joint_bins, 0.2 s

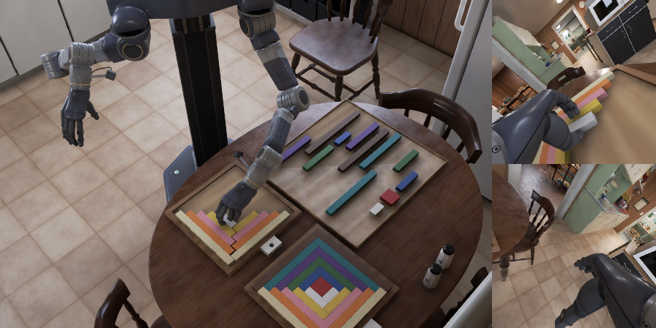R joints 100 75 -55 129 70 -102 43, 332 -401 264, 0 0 -100, 88 -48 0, 96, tips 15 -12 123, 21 106 124, 4 106 125, -13 107 122, -28 104 102. L joints 18 45 -55 62 73 -45 -47, 609 -22 32, 18 -30 -94, -49 80 -35, 28, tips 15 -25 124, 24 -68 126, 7 -69 125, -10 -41 64, -21 -39 58. Torso joints 514. Base. Camera 1575 -97 1434, -64 10 -76, 21 98 -5

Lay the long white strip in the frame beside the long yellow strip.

128 128 128 128 128 128 128 255 128 128 128 128 128 128 128 128 128 128 128 128 128 128 128 126 129 128 126 128 129 128 75 128 128 128 128 128 128 128 128 128 128 128 129 128 128 128 128 128 128 128
